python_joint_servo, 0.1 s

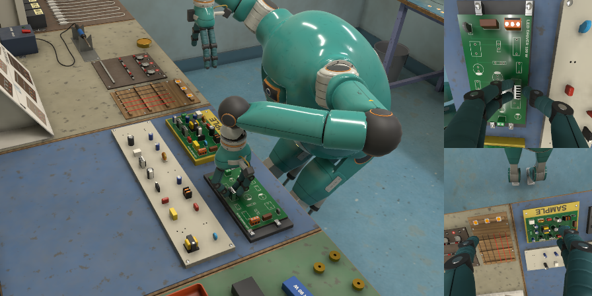R joints 145 64 -70 119 125 -98 1, 362 -86 207, 0 0 -100, 0 100 0, 126, tips 0 -75 146, 12 74 147, -12 74 147. L joints 121 101 -86 120 -75 85 49, 429 337 42, -4 0 -100, 100 7 -4, 14, tips 0 16 146, 12 -15 147, -12 -15 147. Torso joints 327. Base. Camera 802 1104 834, -32 -72 -61, -93 37 5
right.servo_j([2.525, 1.119, -1.225, 2.071, 2.186, -1.708, 0.016])
right.gripper.move(0.126)
right.move_thumb(0.000, -0.075, 0.146)
right.move_index(0.012, 0.074, 0.147)
right.move_middle(-0.012, 0.074, 0.147)
left.servo_j([2.108, 1.766, -1.502, 2.102, -1.312, 1.484, 0.858])
left.gripper.move(0.014)
left.move_thumb(0.000, 0.016, 0.146)
left.move_index(0.012, -0.015, 0.147)
left.move_middle(-0.012, -0.015, 0.147)
torso.move(0.327)
base.move(0.000, 0.000, 0.000)

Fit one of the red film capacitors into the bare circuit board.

left.servo_j([2.119, 1.766, -1.490, 2.093, -1.298, 1.506, 0.855])
left.move_thumb(0.000, 0.017, 0.146)
